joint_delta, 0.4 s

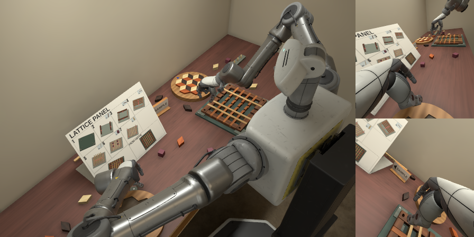R joints 88 63 -125 122 10 -42 112, 594 -192 923, 5 1 -100, 96 26 5, 25, tips 14 22 134, 17 79 135, 7 47 80, -11 43 71. L joints 18 92 -50 130 94 -20 2, 431 325 903, -18 -35 -92, -82 56 -5, 21, tips 14 -24 134, 17 -77 136, 7 -47 80, -10 -44 71. Torso joints 775. Base. Camera -214 651 1966, 54 -44 -71, -65 -76 -2

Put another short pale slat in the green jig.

R499502500499498502500500t500500500m500500499r500500500 L501500499502493500507500t500500500i500500500m500500500r500500499 B502586477
